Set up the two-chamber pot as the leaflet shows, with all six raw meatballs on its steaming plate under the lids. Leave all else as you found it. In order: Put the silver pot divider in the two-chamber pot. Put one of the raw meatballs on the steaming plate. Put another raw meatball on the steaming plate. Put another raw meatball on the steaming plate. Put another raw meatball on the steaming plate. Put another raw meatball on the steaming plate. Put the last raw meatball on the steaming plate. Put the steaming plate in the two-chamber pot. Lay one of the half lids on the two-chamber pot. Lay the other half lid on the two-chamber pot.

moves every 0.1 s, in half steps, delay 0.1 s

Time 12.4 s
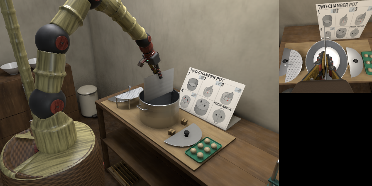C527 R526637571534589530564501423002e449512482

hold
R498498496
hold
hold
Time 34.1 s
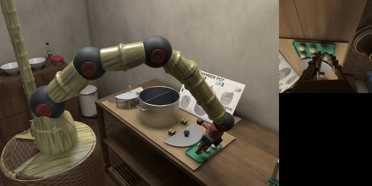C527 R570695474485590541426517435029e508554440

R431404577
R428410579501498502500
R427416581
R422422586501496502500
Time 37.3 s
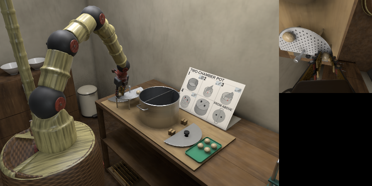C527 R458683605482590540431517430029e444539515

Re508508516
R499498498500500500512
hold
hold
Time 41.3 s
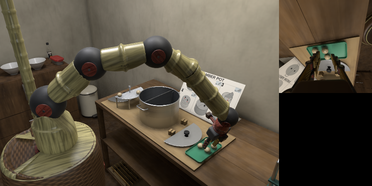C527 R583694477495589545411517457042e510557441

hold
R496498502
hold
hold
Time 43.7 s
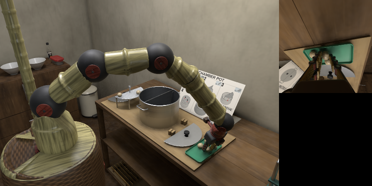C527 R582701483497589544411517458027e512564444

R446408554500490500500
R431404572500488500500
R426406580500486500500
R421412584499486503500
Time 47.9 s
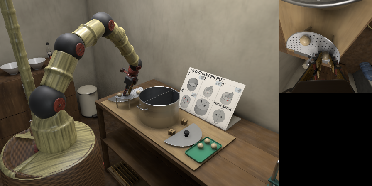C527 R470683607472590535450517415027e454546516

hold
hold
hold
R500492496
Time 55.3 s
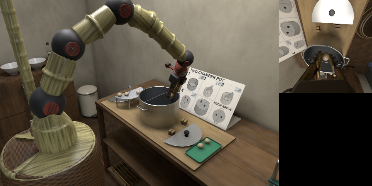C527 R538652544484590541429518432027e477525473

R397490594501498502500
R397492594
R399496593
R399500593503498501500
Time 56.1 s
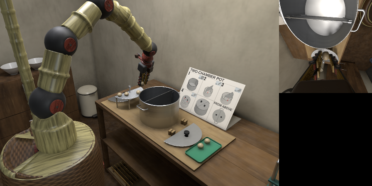C527 R496653586483590540430517430027e457524493

R436594559
R453596541
R470584530502498499500
R483566520
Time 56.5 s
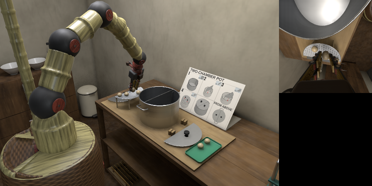C527 R482671600482590540431517430027e455535506

R487548515
R496524509
hold
hold
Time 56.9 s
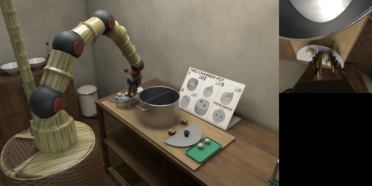C527 R479683604482590540432517429027e455544512

hold
hold
R499498498500500500514
hold
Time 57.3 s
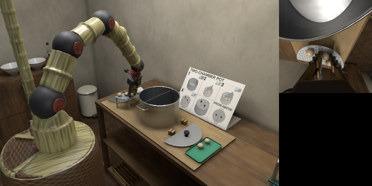C527 R479683604482590540432518429027e455544512

hold
hold
hold
hold
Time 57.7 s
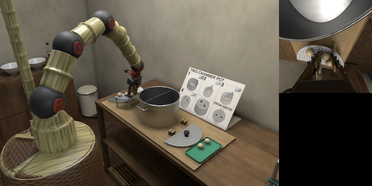C527 R479683604482590540432518429038e455544512

R500490496
R503472487
R506452481500502500500
R513428473500504500500
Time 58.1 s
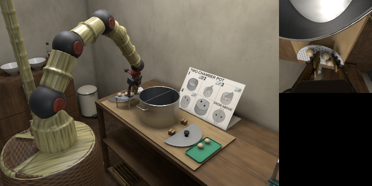C527 R480681603482590540432518429041e455542511

R523412466501506502500
R538400450500508500500
R552400434500510500500
R568412417500512500500
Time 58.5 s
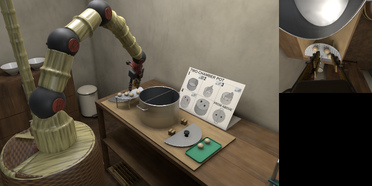C527 R485664596484590541428518433041e454530501

R577436403498512501500
R585462397498510501500
R589482395498510501500
R589494391498510501500
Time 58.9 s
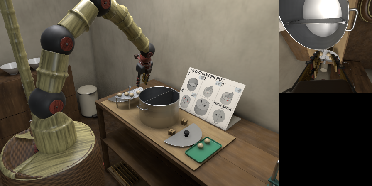C527 R500650577487589543423519439041e456519486

R589498391498510501500
R589502391500510500500
R589508391499510498500
R589516391497510499500
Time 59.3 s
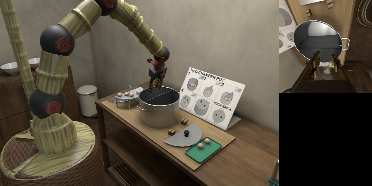C527 R519650555490589544419518445041e464518475

R587524392497510499500
R586532394500510500500
R584538395500510500500
R583548398499510498500
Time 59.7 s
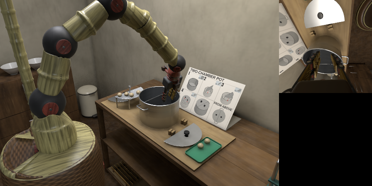C527 R537655532493589545415518451041e474521466

R582554401499512498500
R577562403497512499500
R576570406497512499500
R572578411499510498500
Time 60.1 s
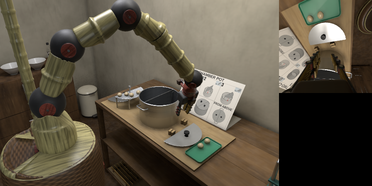C527 R555667511496589545411517457041e486530457

R569582414499510498500
R562582422499510498500
R553578436499510498500
R538562452499508498500
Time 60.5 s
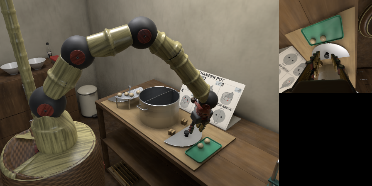C527 R569684493498589545408517464041e499544449

R524542468498506496500
R511518486
R501504497
hold
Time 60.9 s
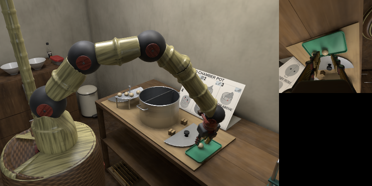C527 R576694485501589545407517467041e505553445

hold
R498512510
R499526516
R498534519
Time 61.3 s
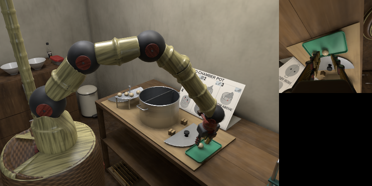C527 R576695486501590544407518467041e505554446

R499528516
R496526515
R496522513502500499488
R497512508
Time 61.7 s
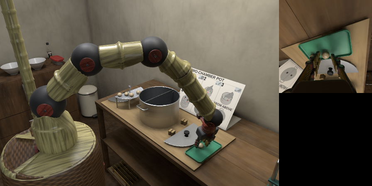C527 R576703490501590544407517467041e507559448

R499502503
hold
hold
hold
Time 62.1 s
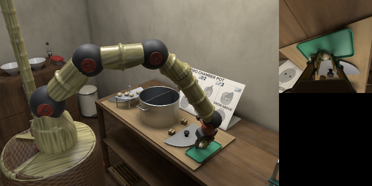C527 R576705491501589545407518467033e508561449

hold
hold
hold
hold
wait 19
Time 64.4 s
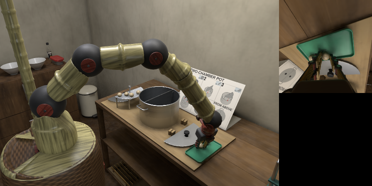C527 R576705491501589545407518467030e508561449

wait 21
R497492499
R495470498
R491440500
R477412521
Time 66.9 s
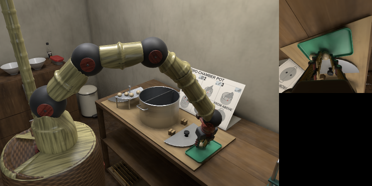C527 R576701491501589545407518467030e507559449

R463398547498498501500
R452392569498496501500
R447394578
R441400583501496502497
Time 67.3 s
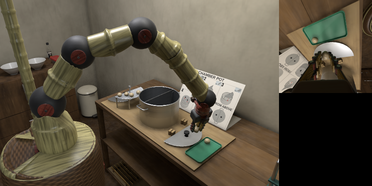C527 R568680501501590544408518466030e498543452

R439406589501496502490
R436416595501496502490
R432426601501498502490
R428436606501498502510
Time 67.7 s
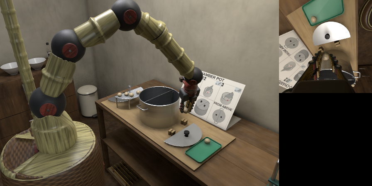C527 R556662520501590544408518464027e484529460

R426446606501496502505
R425458609
R426468611501496502500
R424476612
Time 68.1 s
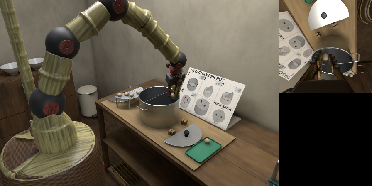C527 R541652544500590544409518463026e473521470

R424484612
R422492613503498501500
R422494613
R422496613502496499500
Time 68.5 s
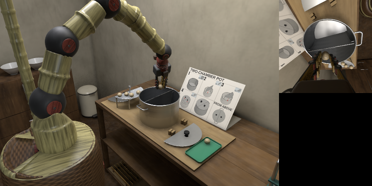C527 R525650569499590544409517462029e465521481

R424496612
R424500612
R424508612501498502500
R427528608
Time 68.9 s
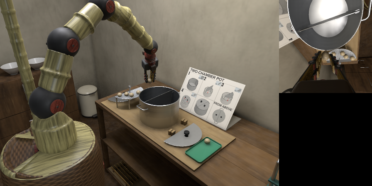C527 R509651594498590544410518460029e459524494

R432548601503498501500
R440576586503496501500
R453592571
R467596550
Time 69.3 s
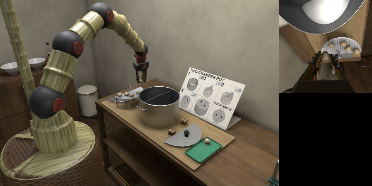C527 R495663615497590543411517458029e455535509

R479584535
R489564523504498498500
R497546517
R500522509
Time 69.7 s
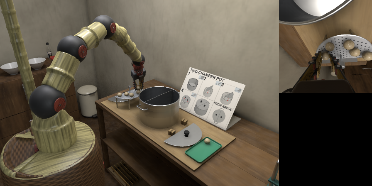C527 R491681623496590544411517457029e455550519

R500506500
hold
hold
hold
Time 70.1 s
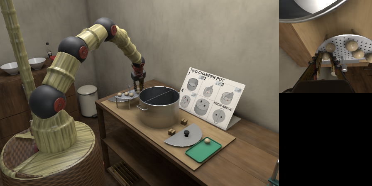C527 R491683624497590544411518457029e455553520

hold
R500496496
R501496493
hold
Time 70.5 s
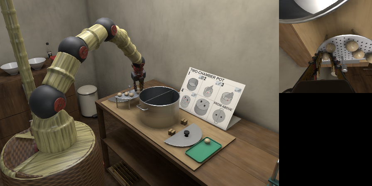C527 R491683624497590544411518457029e455553520

hold
hold
R499496498500500500512
hold
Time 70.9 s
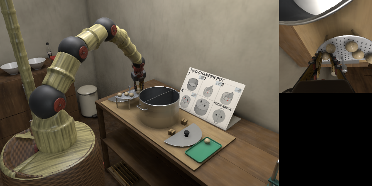C527 R491683624497590544411518457029e456553520

R500496496
hold
hold
hold
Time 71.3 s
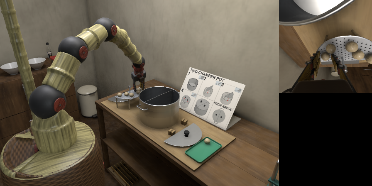C527 R492683623497590544411518457041e456553520

R499488494
R499470485
R504448476
R512426470500502500500
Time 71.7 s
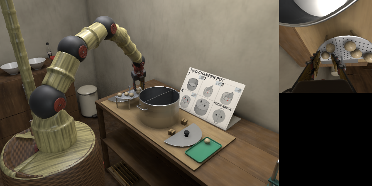C527 R492679622497590544411518457041e455551519

R523412462
R538400447
R552400429
R565414411499502503500
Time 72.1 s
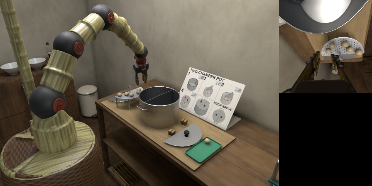C527 R498661613498589545411518458041e455538510

R575438400
R581464393498502501500
R583482389
R582494387
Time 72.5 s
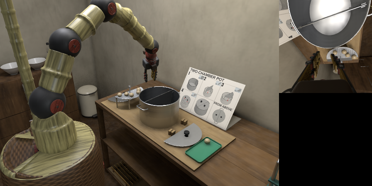C527 R514650592497589545410518460041e460527496

R584496386500502500500
R584498386
R585496388
R582498387497502499500
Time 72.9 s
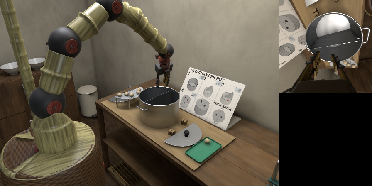C527 R532650569498589545410518461041e467524484

R582500387
R582500387
R585504388500502500500
R583512389
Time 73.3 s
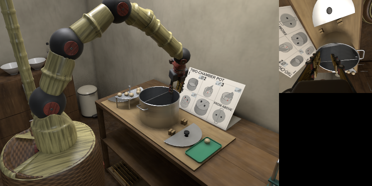C527 R549650545498590545410518461041e476524473

R581524390
R579536394497502499500
R577550399497504499500
R572564406
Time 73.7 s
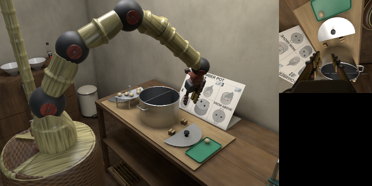C527 R567657522498590544409517462041e486530463

R567580411
R560592419499502498500
R552600429501504497500
R543600443
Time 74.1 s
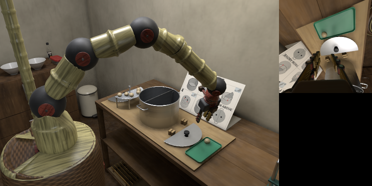C527 R580675504498590544408516463041e499543455

R533590454499502498500
R521570470
R512546483
R504520494
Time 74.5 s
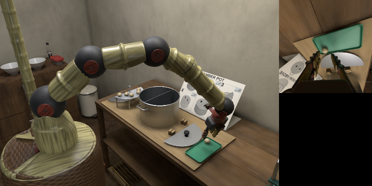C527 R587693495498590544408516464041e509559451

hold
hold
hold
hold
